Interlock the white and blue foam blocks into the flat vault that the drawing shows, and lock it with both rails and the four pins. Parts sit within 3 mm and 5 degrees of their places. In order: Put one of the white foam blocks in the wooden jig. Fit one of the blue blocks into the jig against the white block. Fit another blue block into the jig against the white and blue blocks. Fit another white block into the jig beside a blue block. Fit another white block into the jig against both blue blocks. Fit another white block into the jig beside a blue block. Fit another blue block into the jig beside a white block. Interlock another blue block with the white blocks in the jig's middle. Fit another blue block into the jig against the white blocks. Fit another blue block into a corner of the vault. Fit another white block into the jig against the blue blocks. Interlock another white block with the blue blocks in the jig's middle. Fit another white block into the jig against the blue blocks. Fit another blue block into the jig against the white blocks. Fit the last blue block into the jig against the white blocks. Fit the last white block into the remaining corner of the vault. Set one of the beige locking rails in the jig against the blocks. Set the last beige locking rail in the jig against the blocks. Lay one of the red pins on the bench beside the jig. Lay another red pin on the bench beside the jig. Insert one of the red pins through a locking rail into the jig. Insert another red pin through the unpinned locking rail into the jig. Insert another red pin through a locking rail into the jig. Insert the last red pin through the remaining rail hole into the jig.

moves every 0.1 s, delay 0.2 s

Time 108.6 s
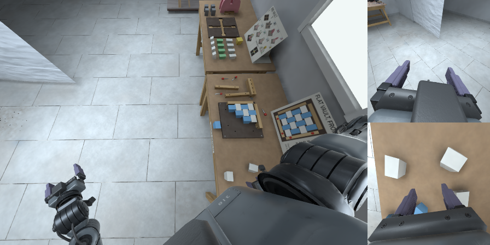C569 R608714232494600504593504537063e645594272 L372645244428544555566517573094e452642136 E464569

R494505452499477497500
R496508468500486498500
R497510484500494499500
R499508494500498500500
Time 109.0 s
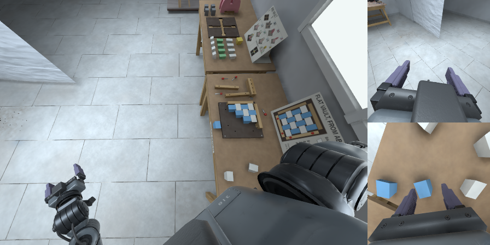C569 R605715206499600500568501573063e644605254 L372645244428544555566517573094e452642136 E464569

R500504498
hold
hold
hold
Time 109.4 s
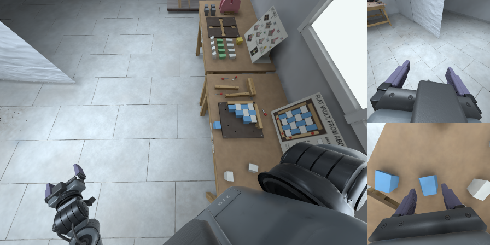C569 R604718199500600500561500580063e643608249 L372645244428544555566517573094e452642136 E464569

R500505500
R500511500
R500516500
R500519499
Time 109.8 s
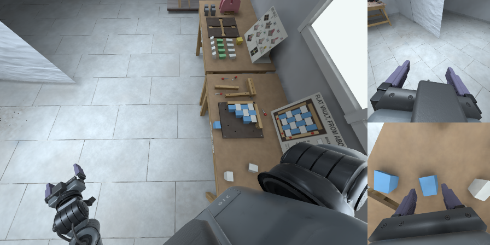C569 R604720199500600500561500579063e643609249 L372645244428544555566517573094e452642136 E464569

R500516499
R499510500499500500460
R500506500499500500460
R501504500500500500460
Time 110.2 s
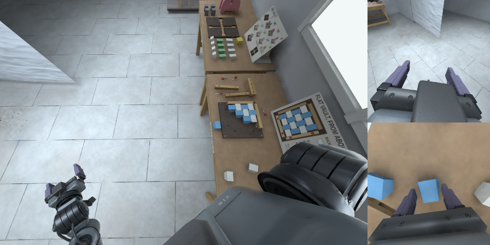C569 R604727198500600500561500579063e641612248 L372645244428544555566517573094e452642136 E464569

hold
R500500500500500500460
R500500500500500500490
R500500500500500500490
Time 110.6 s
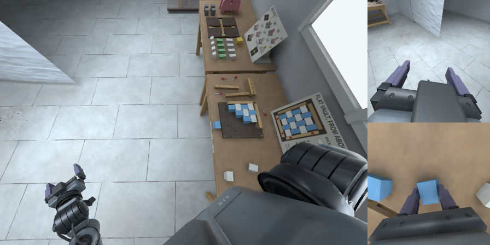C569 R604729198500600500561500579048e640613247 L372645244428544555566517573094e452642136 E464569

R500500500500500500490
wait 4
R500491499
R500481500500500499500
R501469501
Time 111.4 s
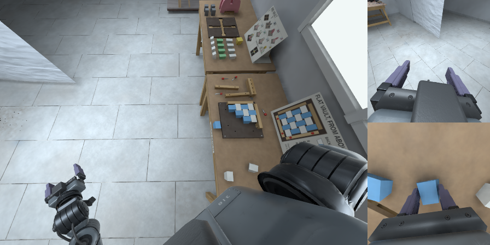C569 R604729199500600500561500579048e640613248 L372645244428544555566517573094e452642136 E464569

R501463504500502500500
R504470516501509500500
R507481529501516500500
R511491544501524500500
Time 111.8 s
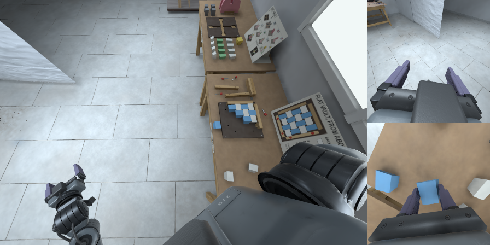C569 R604718199501600499561500579048e644607251 L372645244428544555566517573094e452642136 E464569

R514498555500531500500
R514500561500534501500
R514500562500534501500
R515500561500534500500
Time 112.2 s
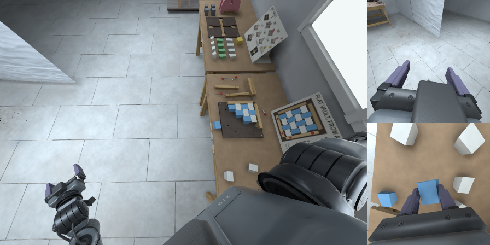C569 R608711214501600500581499558048e646597266 L372645244428544555566517573094e452642136 E464569

R515500561500535500500
R515500561500535500500
R516500561500535500500
R516500561500535500500
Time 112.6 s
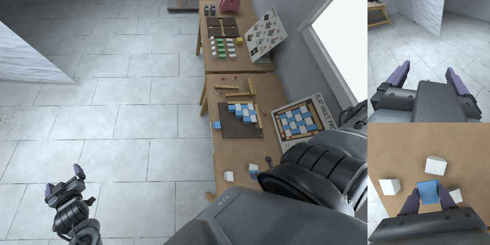C569 R614711241500600500599500510048e642583287 L372645244428544555566517573094e452642136 E464569

R515500561499535500500
R515500562500535500500
R515499562500535500500
R516499561500535500500
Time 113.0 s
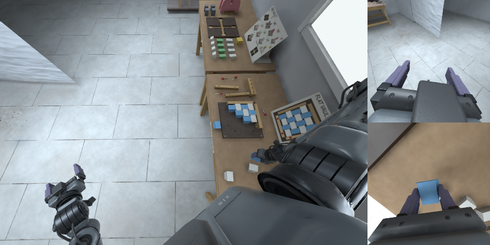C569 R622711271500600500588500453048e636571298 L372645244428544555566517573094e452642136 E464569

R515500561500535499500
R515500561500534499500
R515500559500533500500
R513500551500530500500
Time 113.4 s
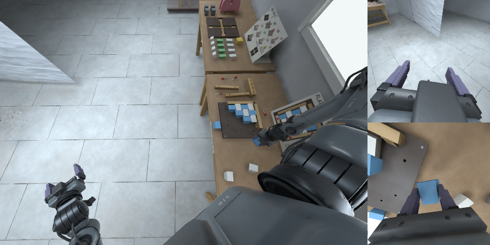C569 R629711298500600500552500414048e633566302 L372645244428544555566517573094e452642136 E464569

R510500541500524500500
R506504527501515500500
R503508514501508500500
R501507505
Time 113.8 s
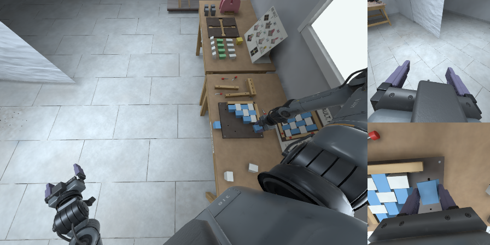C569 R634711321500600500510500400048e634568301 L372645244428544555566517573094e452642136 E464569

R500503502500501499500
hold
R501500500500500500500
hold
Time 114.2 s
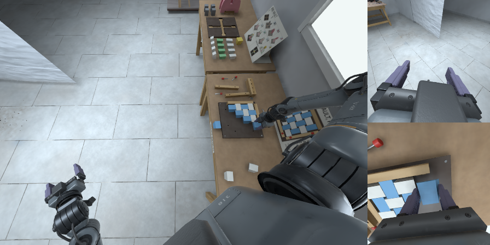C569 R635713325501600500502500400048e635572300 L372645244428544555566517573094e452642136 E464569

hold
R500507500
R501514499
R501520498500501501500
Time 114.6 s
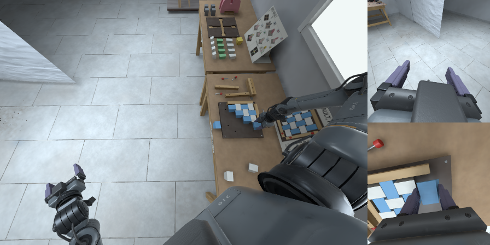C569 R636713325501600500502500400048e635572300 L372645244428544555566517573094e452642136 E464569

R501521499
R502517499
R502511499500500500514
R502505500500500500507
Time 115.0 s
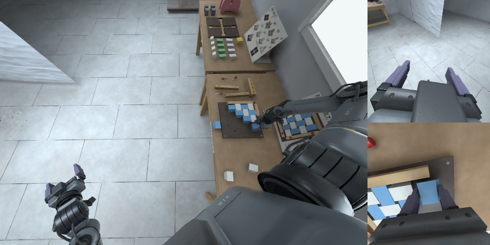C569 R636720325500600500501500400047e636581296 L372645244428544555566517573094e452642136 E464569

hold
hold
R500500500501500500500
R500496501509500500500
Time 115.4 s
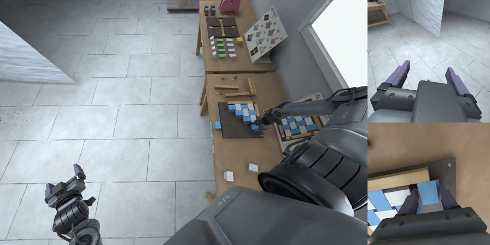C569 R637724324500600500501500400060e636584295 L372645244428544555566517573094e452642136 E464569

R501491501517500500500
R501491500517500500500
R500493503514500501500
R499496511508500501500
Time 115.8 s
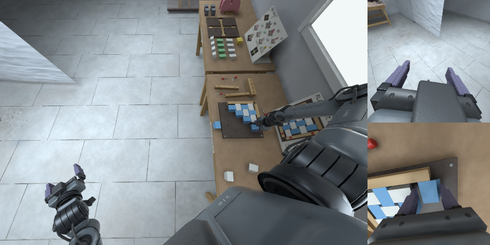C569 R637722325500599513501513401054e637580296 L372645244428544555566517573094e452642136 E464569

R500499516
R499500515
R500499506
R500492500
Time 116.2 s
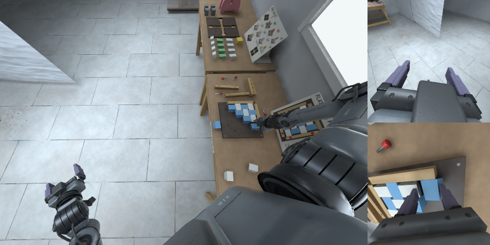C569 R637720329499597526501526403055e637579296 L372645244428544555566517573094e452642136 E464569

R498485496500499499508
R492486488500494499500
R485493476499489499500
R476498462497483498500
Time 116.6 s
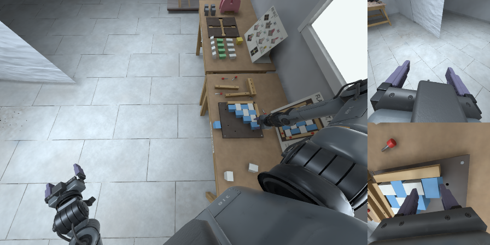C569 R637718330499597526502526403054e636575298 L372645244428544555566517573094e452642136 E464569

R469499453497477497500
R465499448497474497500
R465500445496474497500
R464500444496474496500
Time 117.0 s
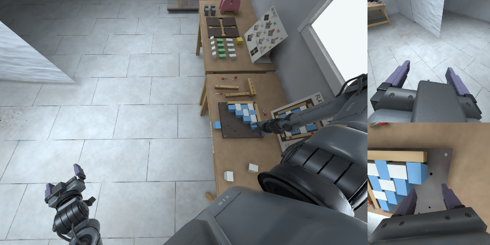C569 R627715315497597522527522406062e635571299 L372645244428544555566517573094e452642136 E464569

R463500445496473496500
R464500444496473497500
R465500444496473497500
R465499444496473497500
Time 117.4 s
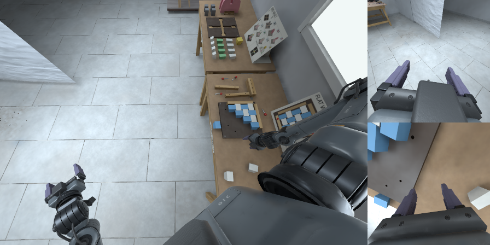C569 R611715290495599514563514424062e636574297 L372645244428544555566517573094e452642136 E464569

R464499444496473497500
R464500444497473497500
R465500446497474497500
R469502450496477497500
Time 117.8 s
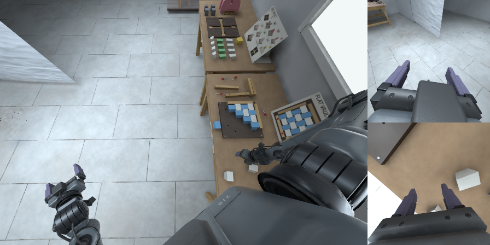C569 R597714268495600507587508451062e640584290 L372645244428544555566517573094e452642136 E464569

R473504458497480497500
R481508471498487498500
R490511483499494499500
R496509493
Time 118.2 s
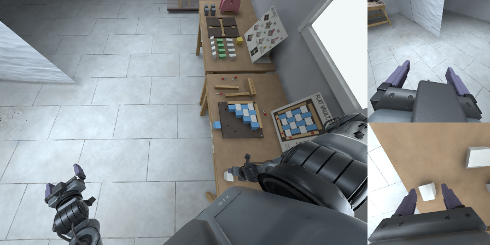C569 R581715244499600501599501489062e641601277 L372645244428544555566517573094e452642136 E464569

hold
R500501500
hold
hold
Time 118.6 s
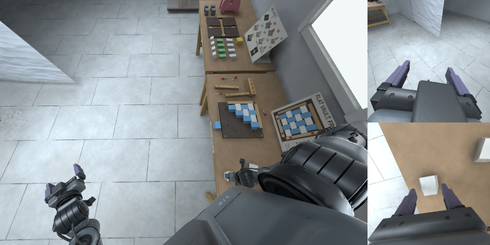C569 R578718239500600500600500494062e640606272 L372645244428544555566517573094e452642136 E464569

hold
R500505500
R500510500
R500516499
R500519499
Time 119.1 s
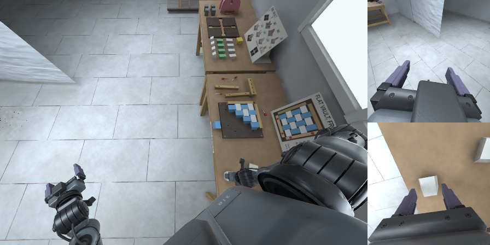C569 R579720239500600500600500494062e640607272 L372645244428544555566517573094e452642136 E464569

R500516500
R500510500501500500460
R500506500501500500460
R500503499500500500460
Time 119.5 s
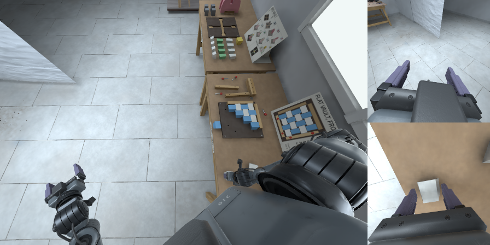C569 R579727239500600500600500494062e638611269 L372645244428544555566517573094e452642136 E464569

R500501500
hold
R500500501500500500460
R500500500500500500490
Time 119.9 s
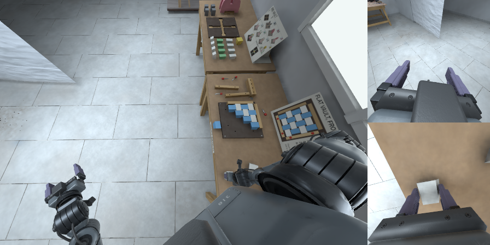C569 R579728239500600500600500494047e638612268 L372645244428544555566517573094e452642136 E464569

R500500500500500500490
R500500500500500500490
R500500500
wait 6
R500492500
R500482500
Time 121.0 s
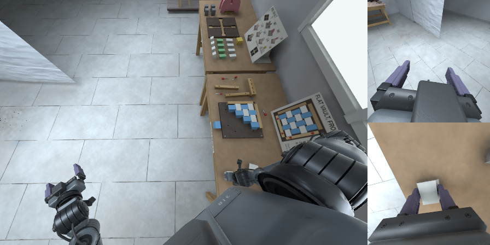C569 R579728239500600500600500494047e638612268 L372645244428544555566517573094e452642136 E464569

R502472501
R503465504
R506470514
R511480525
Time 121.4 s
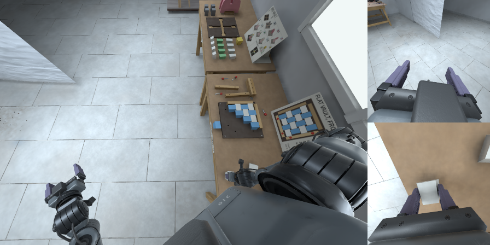C569 R579723239500600500600500494047e639608271 L372645244428544555566517573094e452642136 E464569

R517490539499499500500
R522497548
R525500554500499500500
R526500555500499500500
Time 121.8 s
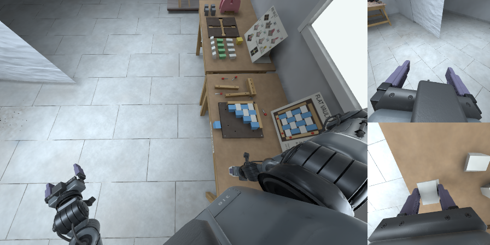C569 R582712246500600500600500494047e640595283 L372645244428544555566517573094e452642136 E464569

R526500556500498500500
R526500556
R526500556500499500500
R526500555500498500500
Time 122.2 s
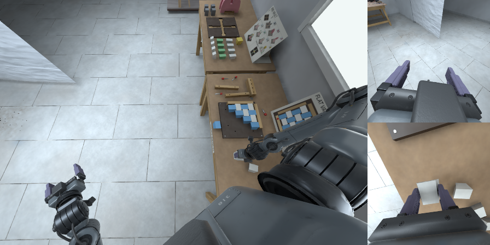C569 R595711273500600500600500497047e637579295 L372645244428544555566517573094e452642136 E464569

R525500556
R525500556500499500500
R525500556500499500500
R525500553500498500500
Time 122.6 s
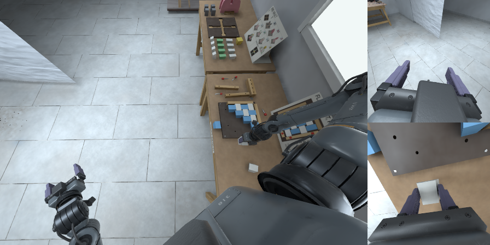C569 R606711298500600500600500499047e634571300 L372645244428544555566517573094e452642136 E464569

R522500546
R517501537
R511505524
R506508512501499499500
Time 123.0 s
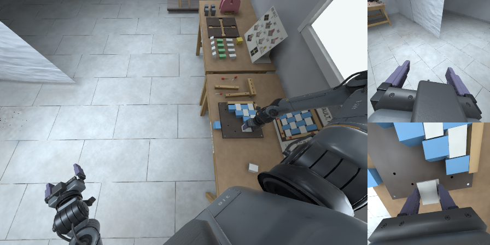C569 R616711319499600500600501501047e634571300 L372645244428544555566517573094e452642136 E464569

R502506505
R500503502500500500500
hold
hold
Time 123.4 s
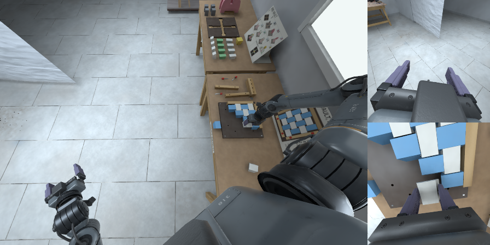C569 R620714328500600500600500502047e635576299 L372645244428544555566517573094e452642136 E464569

hold
R500506500
R500513500
R499519499
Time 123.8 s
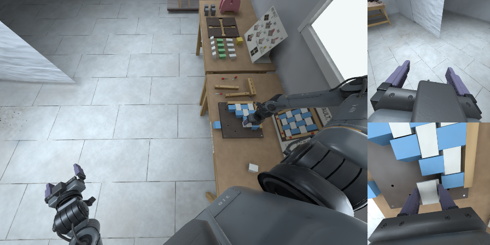C569 R620714328500600500600500501047e635576299 L372645244428544555566517573094e452642136 E464569

R500520500
R500516502
R500510503500500499515
R500504502500500499508
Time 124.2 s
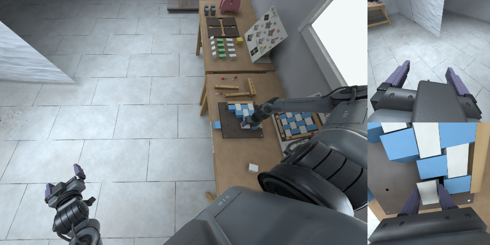C569 R620722328500600500600500501047e635585296 L372645244428544555566517573094e452642136 E464569

hold
R500501500
hold
hold
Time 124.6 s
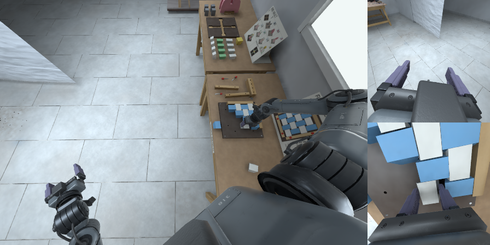C569 R620724329500600500600500501049e635588295 L372645244428544555566517573094e452642136 E464569

R500499500500500499500
R500496500500500491500
R500492501500500483500
R500492501501500483500
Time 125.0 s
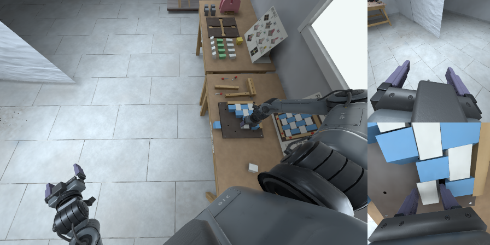C569 R620724329501600500600499501055e635589296 L372645244428544555566517573094e452642136 E464569

R503494500500500486500
R511497500500500492500
R515499501
R514499499
